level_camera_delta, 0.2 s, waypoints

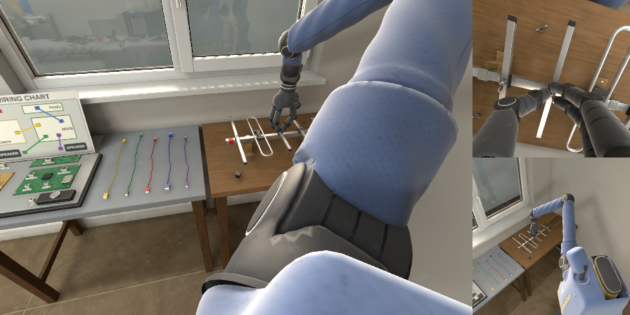R 202 535 843, -1 100 1, -93 0 -37, 2, tips 0 -13 176, 15 6 177, -15 16 179. Base. Head -63 40. Camera 653, 0 64 76, 100 0 0

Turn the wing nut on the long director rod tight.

R500501500500501500512t500493500i500511500m500506499 B500500500
